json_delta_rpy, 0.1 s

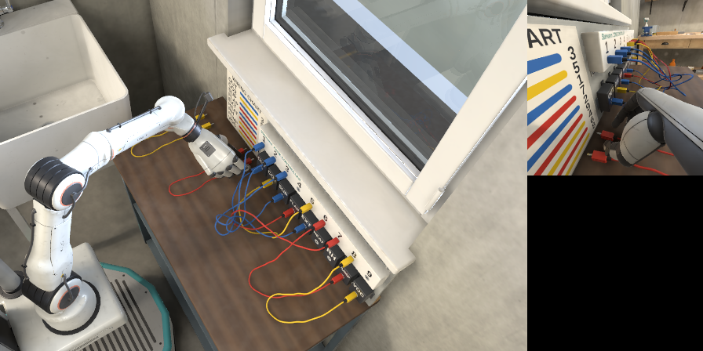R 718 84 29, 60 -2 -80, -3 -100 0, 17, tips 21 39 176, 22 95 178, 9 62 105, -14 57 93, -30 55 84. Base. Camera 226 -631 1248, 35 43 -83, 83 -56 7

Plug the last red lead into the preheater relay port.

{"arm": {"position": {"x": 1.7, "y": 0.3, "z": -4.4}, "grip": 0.09, "thumb": {"thumb_x": 0.2, "thumb_y": 1.1, "thumb_z": -0.6}}}
